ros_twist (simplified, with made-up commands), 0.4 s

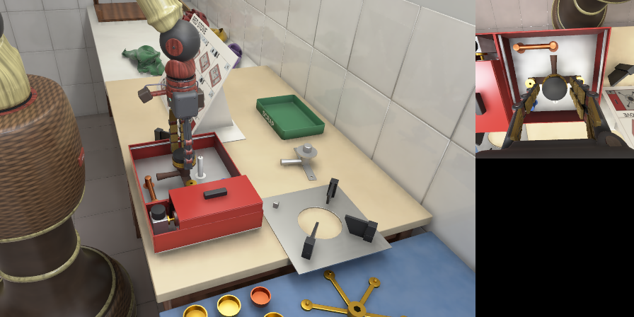R 485 -155 92, 0 0 -100, -22 98 0, 70. Base. Camera 473 -925 632, 15 80 -58, 99 -15 5

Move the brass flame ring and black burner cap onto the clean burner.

twist: {linear: {x: 0.000, y: 0.000, z: 0.000}, angular: {x: 0.00, y: 0.00, z: 0.00}}
gripper: {position: 0.051}
cmd_vel: {linear: {x: 0.000, y: 0.000}, angular: {z: 0.000}}
